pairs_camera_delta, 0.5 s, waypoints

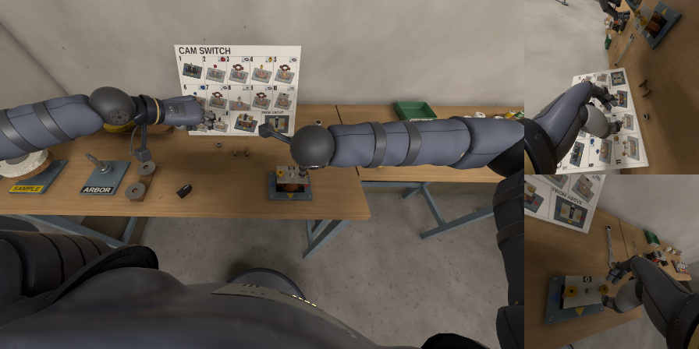R 126 -17 527, 0 56 83, 53 -70 47, 30, tips 15 24 125, 24 69 125, 6 69 125, -10 40 66, -21 39 60. L -184 -146 560, 4 -1 100, -97 22 4, 29, tips 15 -24 125, 24 -68 125, 7 -69 125, -10 -40 66, -21 -39 59. Head 14 56. Camera 1394, 0 -56 -83

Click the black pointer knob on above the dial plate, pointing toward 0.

R: position x=+64 y=-51 z=-19 rotation rx=+5.8 ry=-0.1 rz=-7.6 grip=+1 thumb thumb_x=+0 thumb_y=+0 thumb_z=+0 index index_x=+0 index_y=-1 index_z=+0 middle middle_x=+0 middle_y=+0 middle_z=+0 ring ring_x=+0 ring_y=+0 ring_z=+0 little little_x=+0 little_y=+1 little_z=+0 | L: position x=-36 y=+82 z=-26 rotation rx=-15.8 ry=+2.8 rz=+25.7 grip=+1 thumb thumb_x=+0 thumb_y=+0 thumb_z=+0 index index_x=-1 index_y=-1 index_z=+0 middle middle_x=+0 middle_y=+0 middle_z=+1 ring ring_x=+0 ring_y=+0 ring_z=+0 little little_x=+0 little_y=+0 little_z=+0 | head pan=-0.1 tilt=+0.0
